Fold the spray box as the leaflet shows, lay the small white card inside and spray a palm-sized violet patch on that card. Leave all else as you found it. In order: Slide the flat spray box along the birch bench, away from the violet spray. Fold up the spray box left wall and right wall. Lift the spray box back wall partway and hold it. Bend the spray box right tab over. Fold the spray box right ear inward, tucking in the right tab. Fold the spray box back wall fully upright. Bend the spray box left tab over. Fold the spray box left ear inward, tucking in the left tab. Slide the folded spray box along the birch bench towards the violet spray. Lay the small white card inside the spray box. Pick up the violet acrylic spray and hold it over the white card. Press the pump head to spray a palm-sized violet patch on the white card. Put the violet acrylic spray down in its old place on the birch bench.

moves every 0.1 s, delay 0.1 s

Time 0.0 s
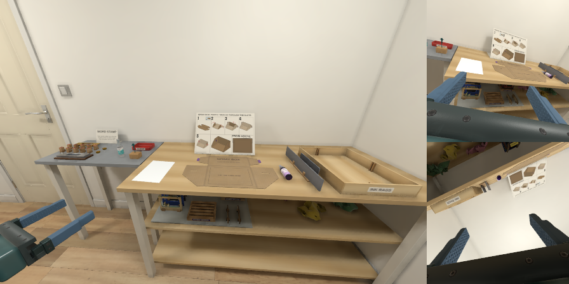C521 R609572270500507600402481501110e556604176 L415566319537506593593494463110e414610213 E508521

hold
R500498500 L500498500
R500491500e500491500 L500491500e500491500
R500482500e500482500 L500482500e500482500
R500476500e501477500 L500476500e499477500
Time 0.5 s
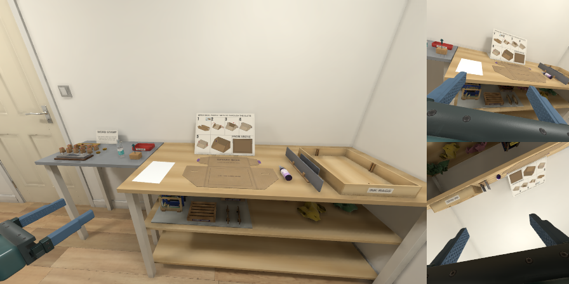C521 R609572270500507600402481501110e557604176 L415565319537506593593495463110e414610213 E508521

R500473500e504477499 L500473500e496477502
R500474500e503477499 L500474500e497478502
R500479500e500478500 L500479500e500479500
R500480500e499479500 L500480500e501479499
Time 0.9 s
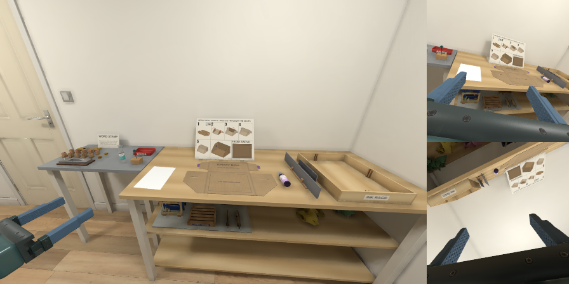C521 R609571270500507600402481501110e558604175 L415564319537506593593494463110e413609213 E508521

R500481500e498479501 L500481500e502479499
R500486500e495481502 L500486500e506481497
R500494500e495489502 L500494500e505489497
hold
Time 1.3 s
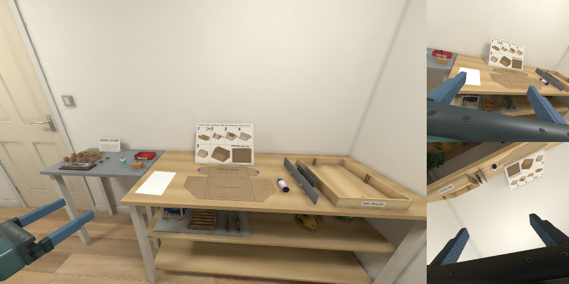C521 R609573270500507600402481501110e556604176 L415566319537506593593494463110e414610213 E508521

hold
hold
hold
B501500500
B508499502
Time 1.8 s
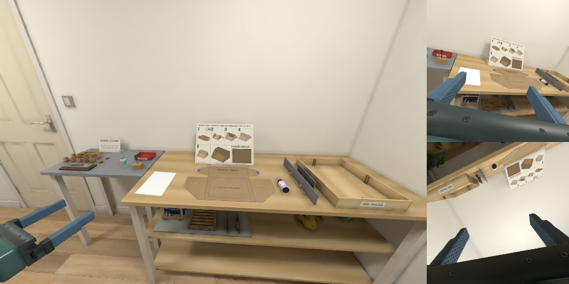C521 R609572270500507600402481501110e556604176 L415566319537506593593494463110e414610213 E508521

B521496504
B535493507
B547492509
B556491511
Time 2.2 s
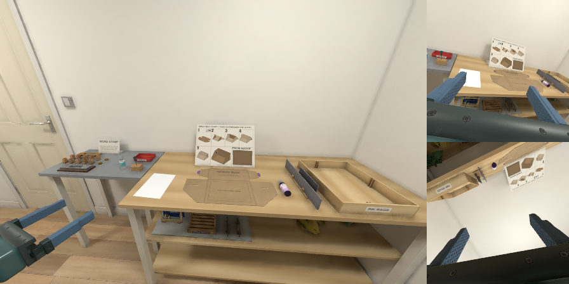C521 R609572270500507600402481501110e557604179 L415566319537506593593494463110e415610215 E508521

B562490512
B563489513
B561489512
B555490511
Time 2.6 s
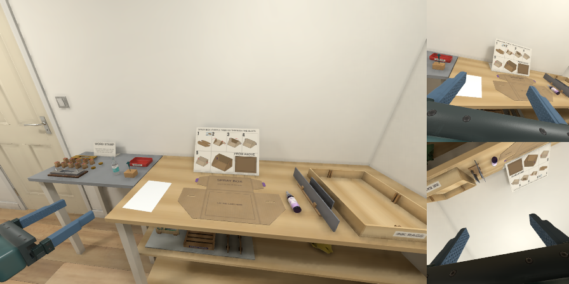C521 R609573270500507600402481501110e557604179 L415566319537506593593494463110e415610215 E508521

B545492509
B534494507
B521497504
hold
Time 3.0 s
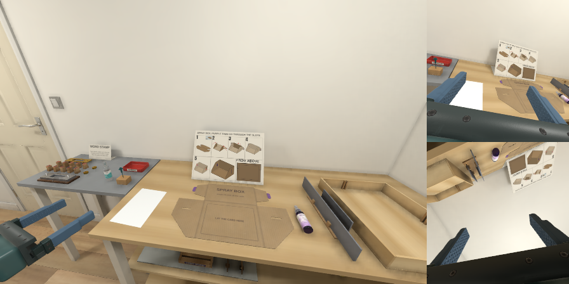C521 R609573270500507600402481501110e556604176 L415566319537506593593494463110e414610213 E508521

hold
hold
hold
hold
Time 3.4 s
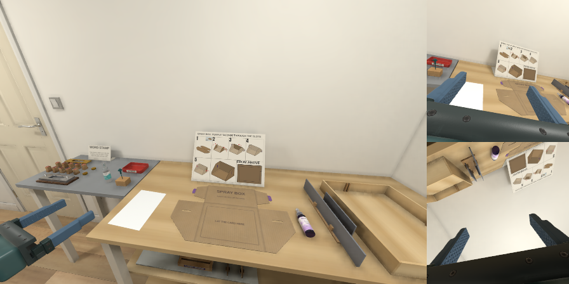C521 R609572270500507600402481501110e556604176 L415566319537506593593494463110e414610213 E508521

hold
hold
E496512
E489538
E480570
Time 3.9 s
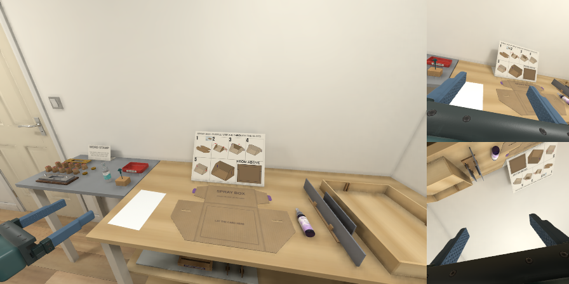C523 R609572271499507600402481501110e556604176 L415565318537506593593494464110e414609212 E507523

E474592
E473594
E479572
hold
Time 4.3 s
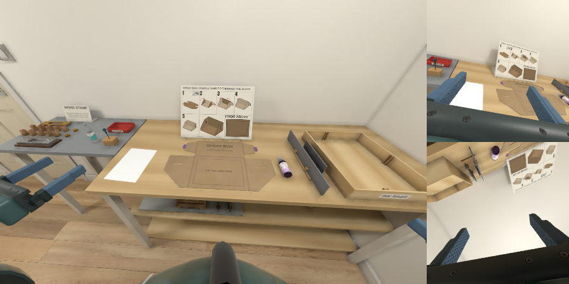C543 R604564286489507599402481491110e561596186 L406558313527506596596494473110e416602208 E502543

hold
hold
hold
hold
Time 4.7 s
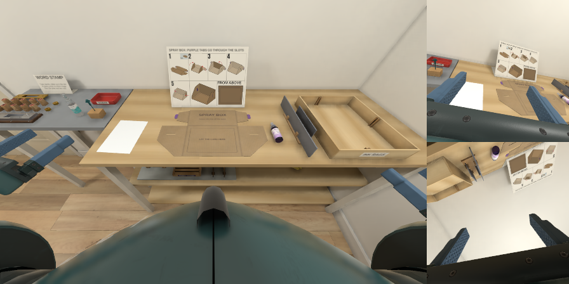C549 R602563291486507599403481488110e562594190 L404556312524506597597494476110e417600207 E500549

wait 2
R499499504498498503460 L504500503501504500460
R497497508494496506460 L510501507503509499460
R494495514490494510460 L518503512505516498460
R491493520486492514460 L524504515506522497460
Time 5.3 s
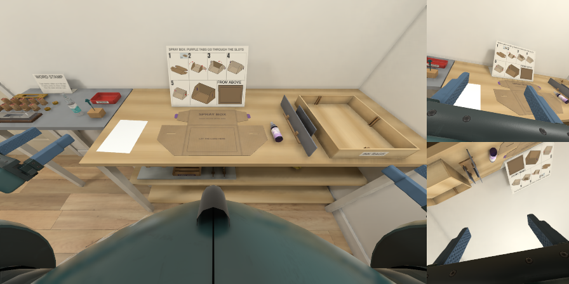C549 R601562293482512598404474486094e572592189 L406556314533503594594494467092e415601210 E500549

R490492524483490517460 L527504517505526495460
R490490526482489518460 L528504517502528493460
R489489528482489519460 L527504516499528490460
R488489529482490520460 L524503516495526488460
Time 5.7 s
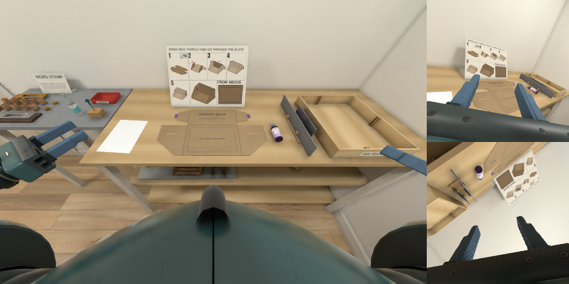C549 R597558303463527589417448481058e601580195 L418558321566494575575490434056e407601224 E500549

R489488531484491522460 L521502517492523485460
R489488533486493523460 L518502518489521483460
R489488535489495524464 L515501519486517481467
R489488537492497526500 L512499520484513479500
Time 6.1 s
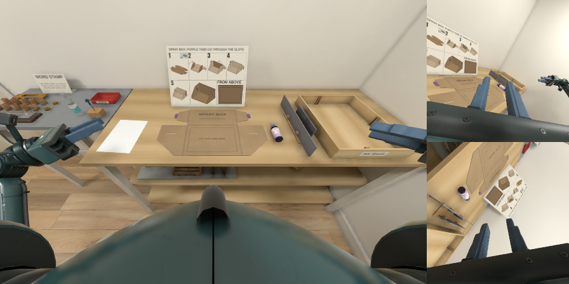C549 R592553317443530576440421487022e620570210 L426559328585484551544466417020e402600237 E500549

R491490537495500527500 L510497522483508477500
R492492537499502528500 L509496524482504476500
R492495535502505528500 L508496526482500476500e517509511
R493498534504507528500 L508496526483498476500
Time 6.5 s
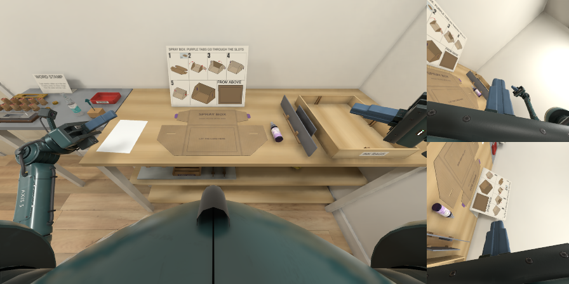C549 R588549333434510575476403491000e623570222 L431558338582468548518436426000e406602244 E500549

R494501532506509527500 L509496526484496475500
R493504531508510527500 L510498527483494475500
R490509530507510526500 L512501526482492476500
R486515531506510525500 L514505525482492478500
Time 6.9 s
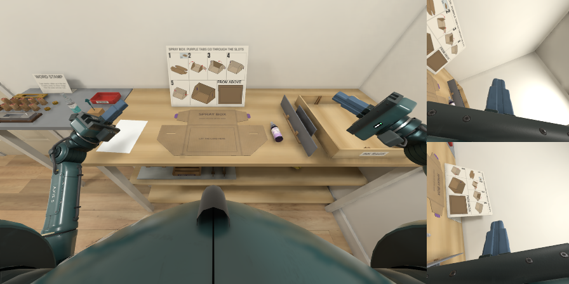C549 R585550346446479581513402484000e614585231 L434556349565455562495417445000e414606245 E500549

R480523531502509521500 L516509524480492480500
R474530530497508516500 L517513523478492483500
R469535526490506508500 L517517519478493487500
R467538522484504501500 L518518515479495491500
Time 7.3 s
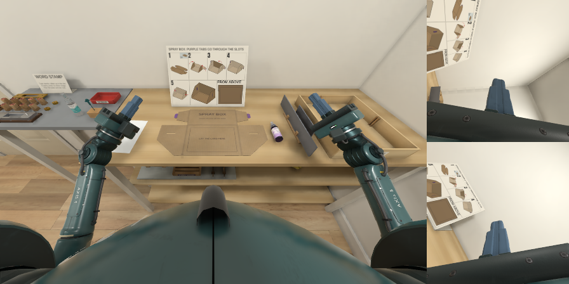C549 R576560359463467587537409481000e601597239 L442560359545461581475408470000e412605244 E500549

R471534515482501497500 L516517511481497495500
R476529509482500495500 L512516508484498497500e426439524
R480525506483499493500 L507520507483498499500e448443528
R484523504483499493500 L508522507481498500500e465450530
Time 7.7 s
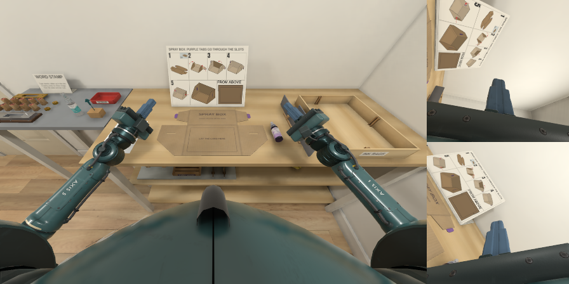C549 R565574365464491593533406504000e619579248 L448568364539480590468405493000e385584253 E500549

R486521503482499493500 L508524507480498502500e475454530
R487521501482499492500 L509524506479499503500
R488521500482499492500 L509525505478500504500
R486521500481499492500 L509526504477500505500
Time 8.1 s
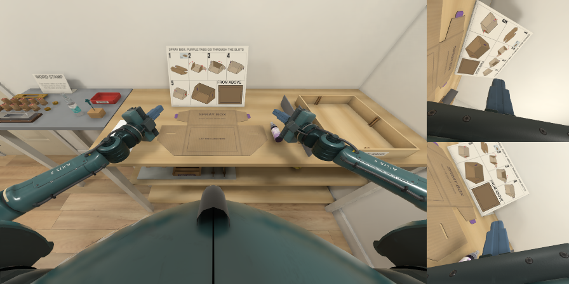C549 R559582367463517591524407527000e626559260 L452578367537509592471407520000e377567265 E500549

R485520501480499492500 L508526503477500506500
R485521500479499492500 L507526502476500507500
R485521499478500492500 L506526501475501508500
R484521498477500491500 L506526500474501510500
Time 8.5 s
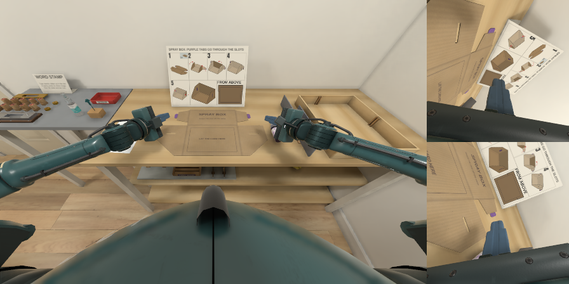C549 R554591367467546582513416553000e624551272 L455589368534542584480416550000e378557275 E500549

R483522498475500490500 L505527499473500511500
R483523498474501489500 L505526498473500512500
R483522497474502489500 L503524497473501512500
R485520496475502490500 L502521496474501512500
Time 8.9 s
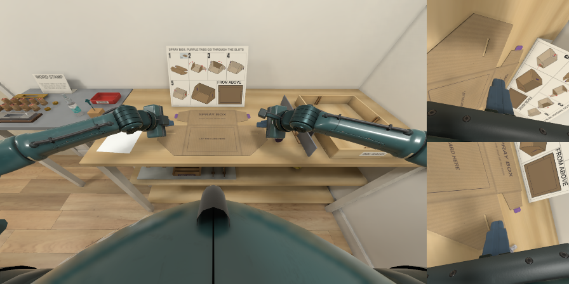C549 R547600367477576561504438579000e615547287 L457600367525575561493438578000e386552288 E500549

R488515496480502492500 L501516496479500511500
R492511497486501494500 L501511497486500508500
R495506498492501496500 L500506498492500504500
hold
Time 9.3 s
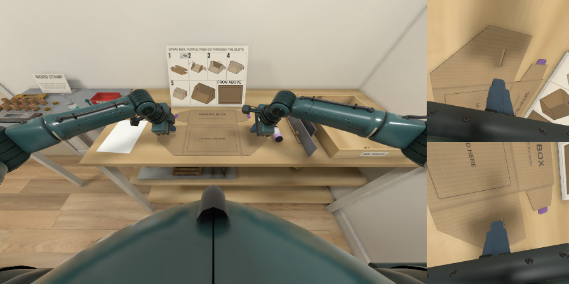C549 R542606365487591539500461592000e606547296 L457606366514591539501461592000e393550296 E500549

hold
hold
R500506502 L499507500
R500513503 L499516500
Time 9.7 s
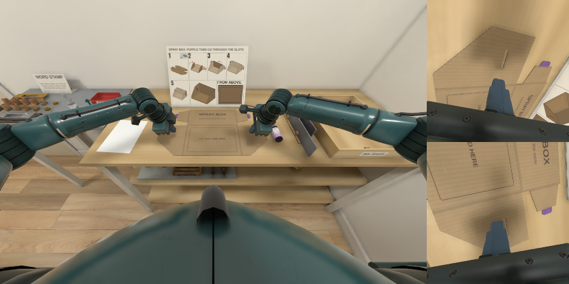C549 R542607366488592538500462592000e605547296 L457607366513592538501462592000e393550296 E500549

R500519503 L498524499
R500520503 L499525498
R499516498 L499519496
R500510492 L500511491
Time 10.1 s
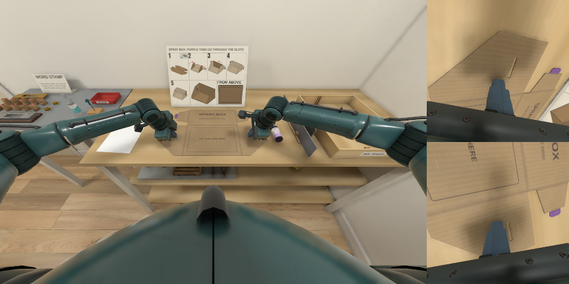C549 R542614366488592538500462592000e604550296 L456616365514592538501462592000e393554295 E500549

R500505481501500500500 L500505481
R500502472 L500505470500500501500
R500501465501500500500 L500504463501500501500
R501501463502500500500 L500505461501500500500
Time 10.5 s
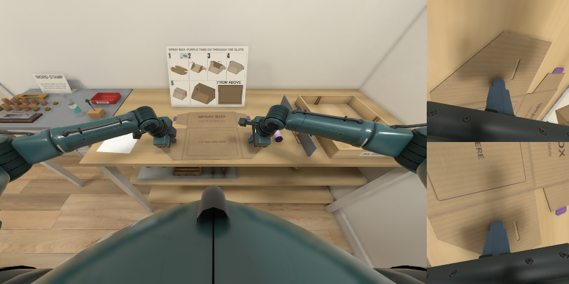C549 R542615356488591540500460592000e609551292 L456616355513591540501459591000e389555290 E500549

R501501462502500500500e516498485 L500505460501500500500e485499484
R500501464501500500500 L500505462
R500501471501500500500 L500505468499499500500
R500501480 L500505476499499500500
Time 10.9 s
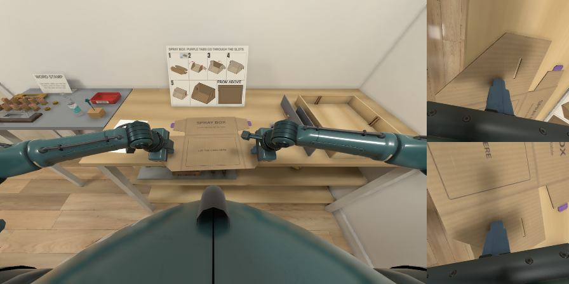C549 R542615342488590542500457590000e615551286 L456616341513589543500457590000e383554284 E500549

R500501490 L500505486499500500500
hold
hold
hold
R500496500 L499499498
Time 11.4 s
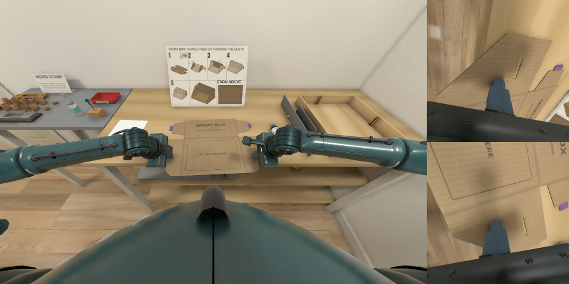C549 R542615339488590542500457590000e616551285 L456616338513589543500456590000e382554283 E500549

R500492500 L500494498
R500489501 L500489500
R500489500 L500487502
R500492500 L500491501
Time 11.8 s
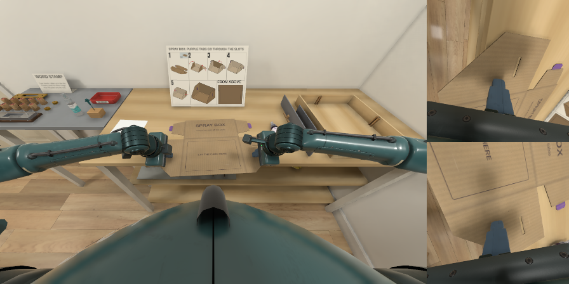C549 R542612339488590542500457591000e616549285 L456613338513590542500457590000e382553283 E500549

hold
hold
hold
R500498508499499500500 L500498503499499500500
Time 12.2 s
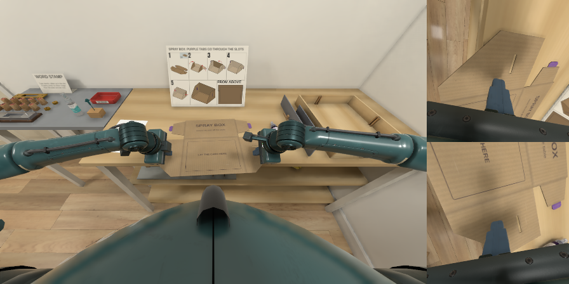C549 R542610339488590542500457590000e616549285 L456611338513590542500457591000e382553283 E500549

R500496515497497500500 L500497506497497500500
R500500520497496500500 L501502508496496500500
R500506519497496500500 L501508508497497500500
R500512512 L500513505498498500500
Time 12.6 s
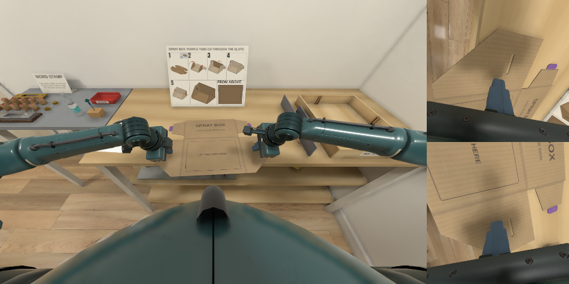C549 R542611346486592538496461592000e614548288 L457612341511592539496461592000e384553286 E500549

R500515502 L500515501
R500513490501502500500 L499512495502501500500
R500508483503503500500 L499506492504503500500
R500504481504504500500 L499505489503504500500
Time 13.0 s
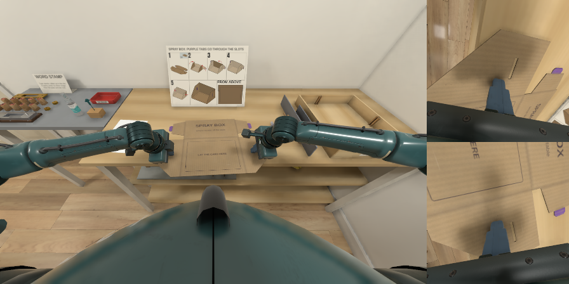C549 R542615344486591540497460591000e614551287 L456616340512590541497459591000e384555285 E500549

R500504482503503500500 L499505490502504500500
R500504488501502500500
hold
L500504497
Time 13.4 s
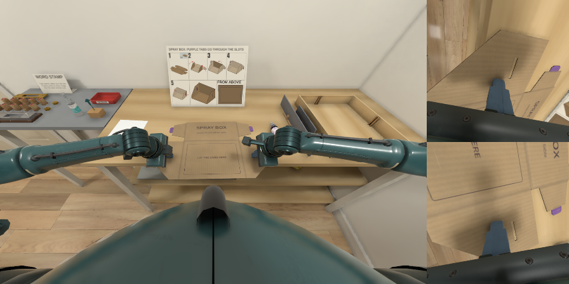C549 R542615339488589544500456590000e616552285 L456616339513589543500456590000e382555283 E500549

hold
R500502499499500500540 L500503497499500500540
R501498499 L499499498
R502492499501500499500 L497493499501500501500
R509484498507500497500 L491486496507501504500
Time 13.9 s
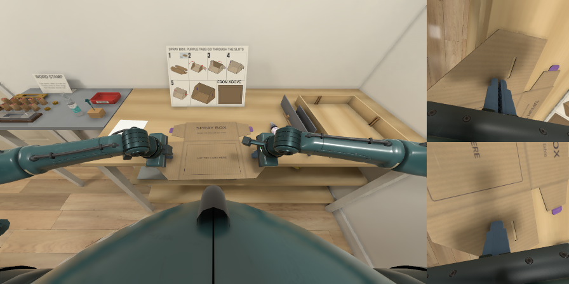C549 R542615339488589543500457590000e616551284 L456615338513589543500456590013e382554282 E500549

R516479495514499494500 L483480493514501506500
R522482490521499494500e518494475 L478482489520500507500
R524489486525500495500 L476489486524500505500
R522496484526501498500 L478496483526499502500
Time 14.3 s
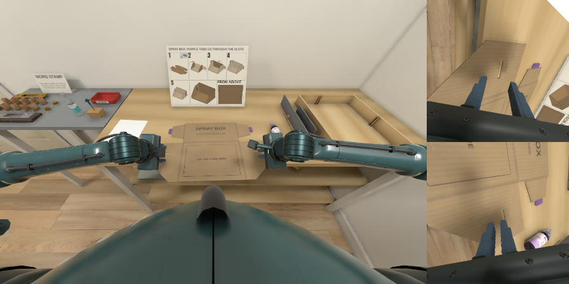C549 R549608336494578562495437578020e623550274 L449609335506578562505438578040e375553272 E500549

R520501482526502501500 L481500481526499500500
R518503483527502502500 L483503481527498499500
R517504483527502501500 L484504482527498499500
R512508487528503501500 L488508486528497499500
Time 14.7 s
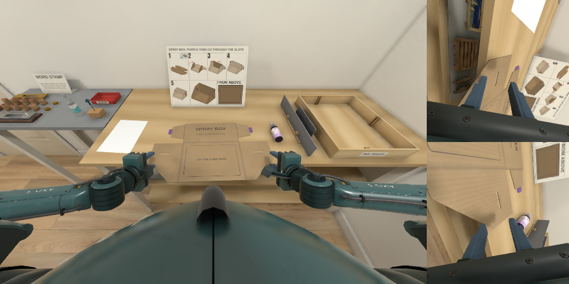C549 R557608329495549587497413549040e627555261 L441609327505549587503413549040e370556258 E500549

R506513491528505501500 L494513491528496500500e511530500
R499516495527505500500e480539510 L501516494527496500500e519539509
R494516497525506500500 L506516497525495500500
R486511500518505500500 L514511500517494500500
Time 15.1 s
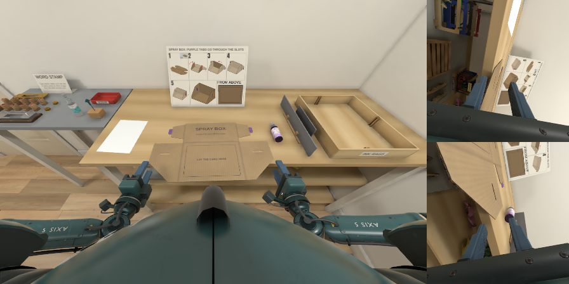C549 R559614325501513599499401513040e621570263 L439614324499513599500401513040e377570259 E500549

R479506503509505500500 L523506504509493500500
R474502507503505500500 L528502507504493500500
R471501509501505500500 L529501508501493500500
R474500508500504500500 L525500507500494500500
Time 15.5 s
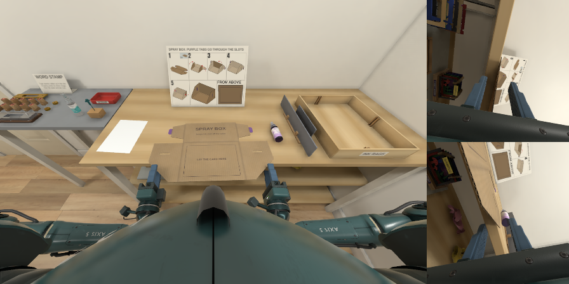C549 R550616326509500600500400500040e610581268 L448617325490500599500400500040e389584264 E500549

R481500506e482511511 L519500506500496500500
R490500503499501500500 L511500503500498500500
R496500501 L505500501
R499500500
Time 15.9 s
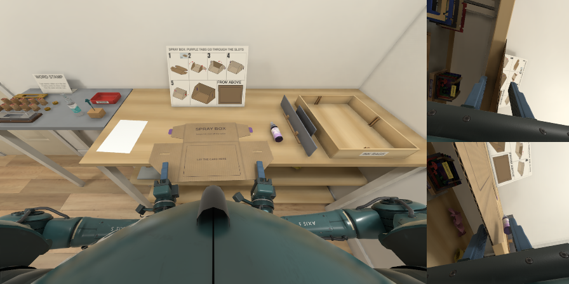C549 R543616329512500599500400500040e605584271 L455617327484500599500400500040e395588266 E500549

hold
R500500500500500500460 L500500500500500500460
hold
hold
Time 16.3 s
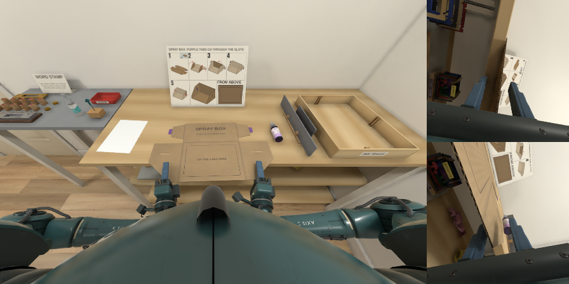C549 R543616329512500599500400500032e605585271 L455617327484500599500400500035e395588266 E500549

hold
hold
hold
hold
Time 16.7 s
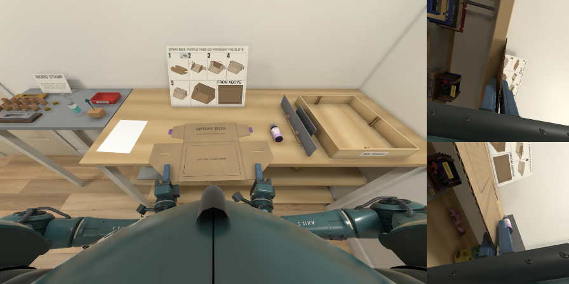C549 R543616328512500599500400500002e605585271 L455617327484500599500400500003e395588266 E500549

L500500500500500500500
hold
hold
R500500500500500499500
R499498500500500495500 L500498501501500505500
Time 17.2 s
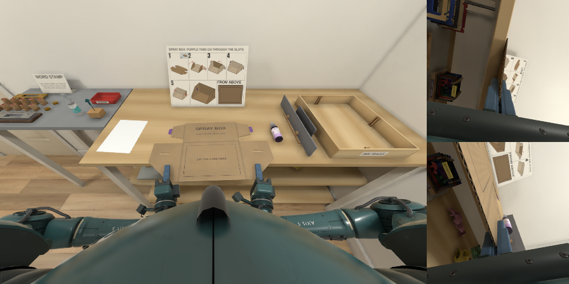C549 R543616328512500599500400500001e605585271 L455617327484501599500400501002e394588266 E500549

R499495500500500489500 L501495501500500511500e501498506
R498491500500500481500 L502491500500500519500e501496508
R497488500501500473500 L503488500500500527500e501496509
R495487500501500469500 L505487500500500532500e502497509
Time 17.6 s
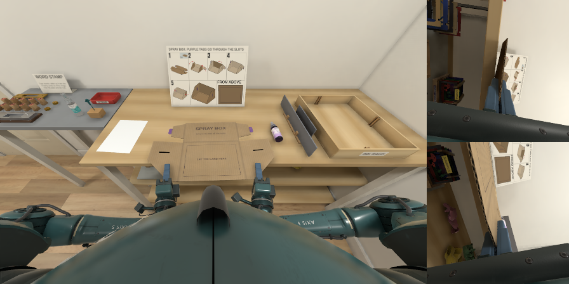C549 R543614328512497599480402499001e604584272 L455615327485498599520402501002e394586269 E500549

R493487500501500468500 L507487500499500533500e503497509
R492487500501499467500 L508488500500500533500e504497509
R490488500501499467500 L510489500500500533500e505498510
R489490500501500467500e498502501 L511490501500500533500e505498510
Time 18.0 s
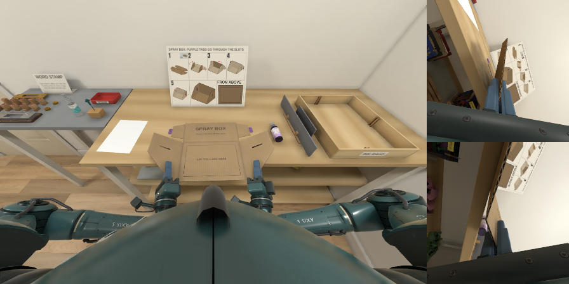C549 R540608328509490599438422498001e603582276 L458610327487492599562422502002e395585273 E500549

R488492499501500467500 L512491501499500532500e505498510
R487493499501500467500 L513492500499500532500e504502503
R486495499500499468500 L513495500499500532500e504504499
R486497499500499468500 L514496500499500533500e505502503
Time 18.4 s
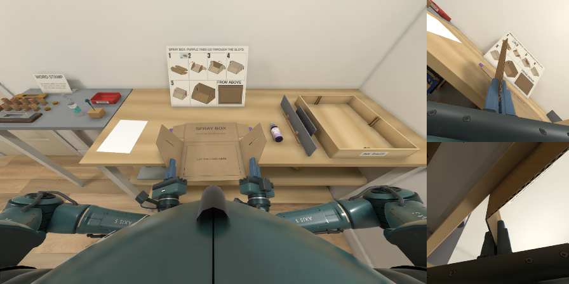C549 R536604328504486599409459497001e602581278 L462606327492488599591459503002e397585274 E500549

R486499499501499467500 L514497501499500533500e506499508
R485501499501500467500 L514499501499500532500e507499510
R486503499500500467500e494500505 L514501501499500532500e507498510
R486505500500499467500e498503498 L514502501499500533500e507498510
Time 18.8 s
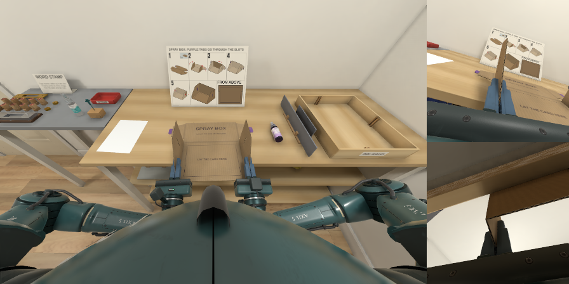C549 R529603328497484599400505498001e599581282 L468605327498487599600505503002e400585278 E500549

R487506500500499467500 L513504501499500532500e507498509
R488508499500499467500 L512506501499500532500e507499509
R489509499500500467500 L511507502499500532500e506498509
R491509500500500472500 L509507501499500528500e505498508
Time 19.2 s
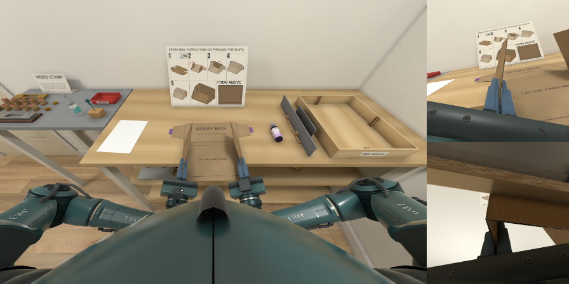C549 R524605328490486599413549498001e596582284 L474607328503489599587550503002e403584282 E500549

R494508500500499478500 L506506501499500521500
R497506500499499487500 L503504501499500513500
hold
hold
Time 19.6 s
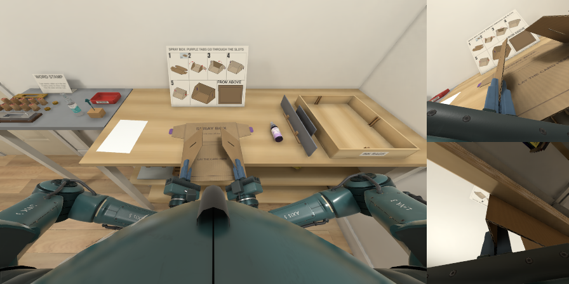C549 R521607328487489599429570499001e595581285 L476608328506491599571571502002e404584283 E500549

R504500500499499506500 L497498501501500494500
R507498500499500514500 L494496501501500486500
R510496500499500523500 L490494500501500477500
R513495500498500529500 L488494500501500471500
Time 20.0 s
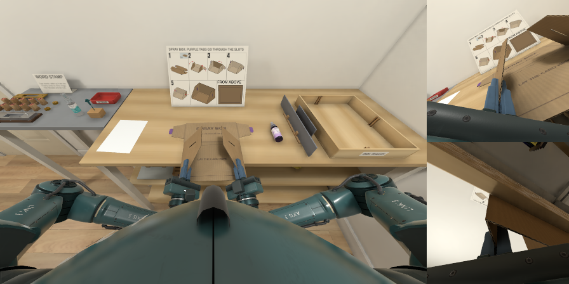C549 R522606328489487599421561499001e596582283 L475607328505490599579561502002e403584282 E500549

R515496500498500533500 L486495500501500467500e492500492
R515497500498500533500 L486495500500500467500
R514496502495500530500e510497494 L486494501498500470500
R512493504491501525500 L488491504494499475500
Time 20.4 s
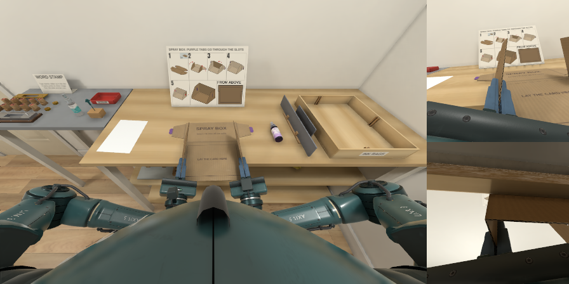C549 R527603328494485599402520498001e600582280 L470605328500488599598520503002e400585278 E500549

R508486509484501516500 L492485509486498484500
R504479514478501507500 L495479514479498492500
R501477518474500501500 L497477517475499497500
R500477520473499499500 L498478520474499499500e493476517
